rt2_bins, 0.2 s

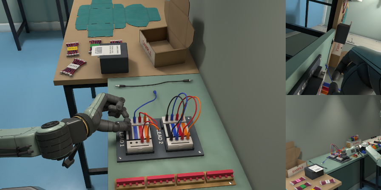R 536 67 59, 90 19 -40, -18 98 6, 0, tips 21 43 129, 24 68 132, 8 54 76, -13 52 68. Base. Camera 516 -525 633, 8 77 -64, 100 -9 1

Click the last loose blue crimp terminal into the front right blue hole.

0 122 132 137 134 148 114 238 129 127 128 128 131 127 128 126 134 128 128 132 128 128 128
